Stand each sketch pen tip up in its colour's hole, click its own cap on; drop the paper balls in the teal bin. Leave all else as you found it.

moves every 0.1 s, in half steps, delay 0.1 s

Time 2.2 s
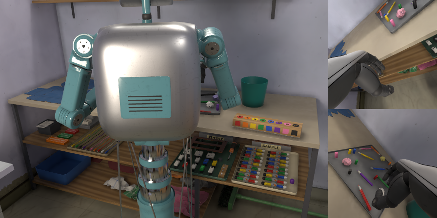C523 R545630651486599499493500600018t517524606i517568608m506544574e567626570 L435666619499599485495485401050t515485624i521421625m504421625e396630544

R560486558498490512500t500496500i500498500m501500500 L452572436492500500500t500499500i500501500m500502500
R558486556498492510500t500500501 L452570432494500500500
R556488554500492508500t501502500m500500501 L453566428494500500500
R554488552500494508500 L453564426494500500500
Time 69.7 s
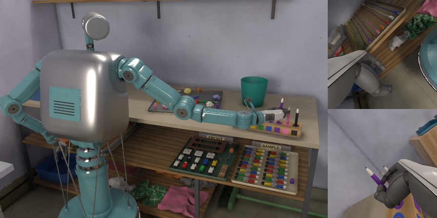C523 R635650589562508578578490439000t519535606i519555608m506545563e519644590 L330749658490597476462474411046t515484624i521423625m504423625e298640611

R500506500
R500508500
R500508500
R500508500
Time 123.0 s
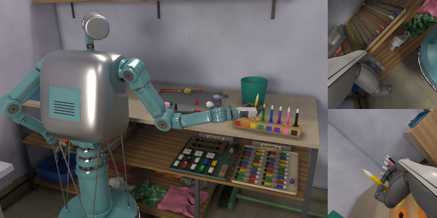C523 R609649602562502579579505438000t519535606i520555608m507545563e494665606 L330749658490597476462474411046t515484624i521423625m504423625e298640611

R501504498496500492500
R500506500497500495500
R500506500
R500508500
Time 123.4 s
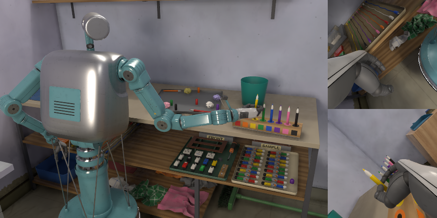C523 R609650602562501579579500438000t519535606i520555608m507545563e494666604 L330749658490597476462474411046t515484624i521423625m504423625e298640611

R500508500
R500508500
R500506500
R500500500
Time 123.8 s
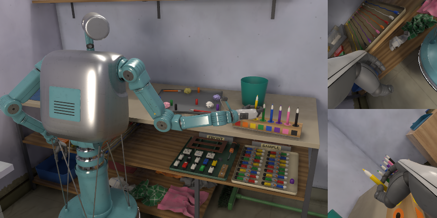C523 R609651602562500579579500438000t519535606i520555608m507545563e494666604 L330749658490597476462475411046t515484624i521423625m504423625e298640611

hold
hold
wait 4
R500496500
R500492500
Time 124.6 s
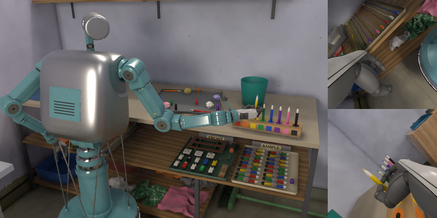C523 R609651602562501579579500438000t519535606i520555608m507545563e494666604 L330749658490597476462474411046t515484624i521423625m504423625e298640611

R500488500
R500490500
hold
hold
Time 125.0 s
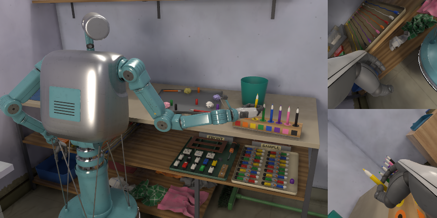C523 R609649602562501579579500438000t519535606i520555608m507545563e494666604 L330749658490597476462474411046t515484624i521423625m504423625e298640611

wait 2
R504502501
R506506502498500499500
R504506501
R500506500
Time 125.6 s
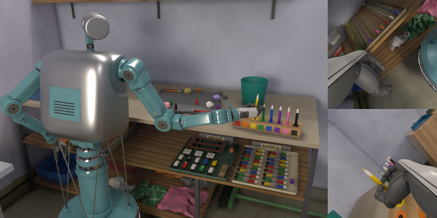C523 R609650602562501579579499438000t519535606i520555608m507545563e494666604 L330749658490597476462474411046t515484624i521423625m504423625e298640611

R500506500
R500508500
R500508500
R500508500
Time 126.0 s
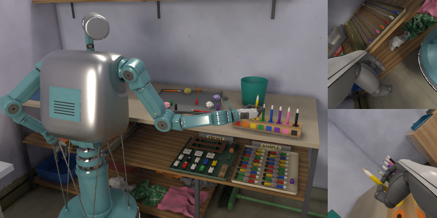C523 R609651602562501579579499438000t519535606i520555608m507545563e494666604 L330749658490597476462474411046t515484624i521423625m504423625e298640611

R500500500
hold
hold
hold
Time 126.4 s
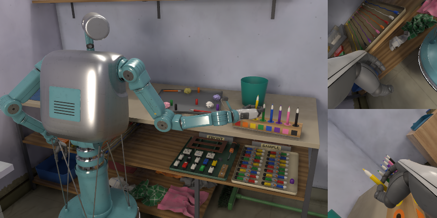C523 R609651602562501579579499438000t519535606i520555608m507545563e494666604 L330749658490597476462474411046t515484624i521423625m504423625e298640611

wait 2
R500496500
R500490500
R500488500
R500492500
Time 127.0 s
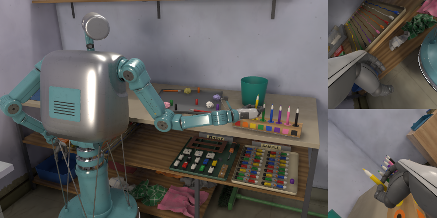C523 R609650602562501579579499438000t519535606i520555608m507545563e494666604 L330749658490597476462474411046t515484624i521423625m504423625e298640611

R500496500
hold
hold
hold
R497500501501500496500
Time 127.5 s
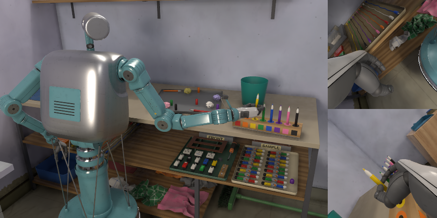C523 R609649602562501579579499438000t519535606i520555608m507545563e494665604 L330749658490597476462474411046t515484624i521423625m504423625e298640611

R494502500501500490500
R492504497502500488500
R494506498501500492500
R498508499
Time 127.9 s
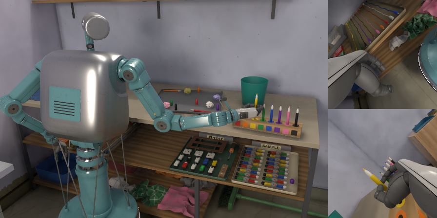C523 R608649602562497579579495438000t519535606i520555608m507545563e493666603 L330749658490597476462474411046t515484624i521423625m504423625e298640611

R500508500
R500508500
R500506500
R500506500
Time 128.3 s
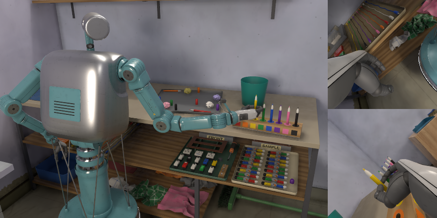C523 R608651602562496579578494438000t519535606i520555608m507545563e493666603 L330749658490597476462474411046t515484624i521423625m504423625e298640611

R500508500
R500500500
hold
hold
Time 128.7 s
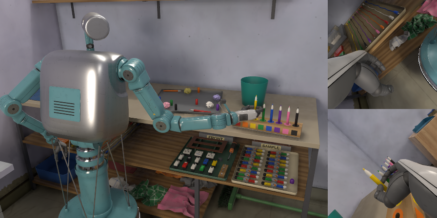C523 R608651602562496579578494438000t520535606i520555608m507545563e493666603 L330749658490597476462474411046t515484624i521423625m504423625e298640611

hold
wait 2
R500496500
R500490500
R500488500
